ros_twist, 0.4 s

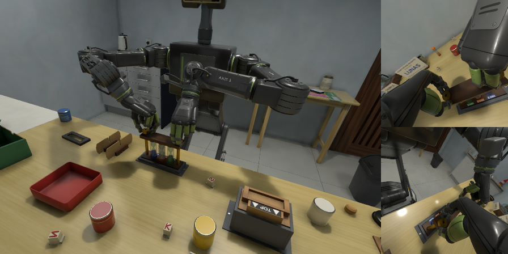R 424 -65 131, 0 0 -100, -43 90 0, 18, tips 15 30 124, 24 63 125, 6 63 125, -10 43 56, -22 42 51. L 427 68 132, -1 -1 -100, -99 -13 1, 18, tips 15 -29 124, 24 -62 125, 6 -62 125, -10 -43 56, -22 -41 51. Base. Camera 913 278 466, -83 -29 -48, -37 93 7

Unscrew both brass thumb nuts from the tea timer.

right_twist: {linear: {x: 0.000, y: 0.001, z: 0.003}, angular: {x: 0.01, y: 0.01, z: 0.64}}
right_gripper: {position: 0.023}
right_thumb: {thumb_x: 0.000, thumb_y: -0.041, thumb_z: 0.010}
right_index: {index_x: 0.004, index_y: 0.025, index_z: 0.006}
right_middle: {middle_x: 0.001, middle_y: 0.026, middle_z: 0.008}
right_ring: {ring_x: 0.000, ring_y: 0.000, ring_z: 0.000}
right_little: {little_x: 0.000, little_y: 0.000, little_z: 0.000}
left_twist: {linear: {x: 0.000, y: 0.004, z: 0.002}, angular: {x: 0.02, y: -0.02, z: 0.64}}
left_gripper: {position: 0.023}
left_thumb: {thumb_x: -0.007, thumb_y: 0.043, thumb_z: 0.010}
left_index: {index_x: 0.005, index_y: -0.027, index_z: 0.006}
left_middle: {middle_x: 0.001, middle_y: -0.021, middle_z: 0.006}
left_ring: {ring_x: 0.000, ring_y: 0.000, ring_z: 0.000}
left_little: {little_x: 0.000, little_y: 0.000, little_z: 0.000}
cmd_vel: {linear: {x: 0.000, y: 0.000}, angular: {z: 0.000}}
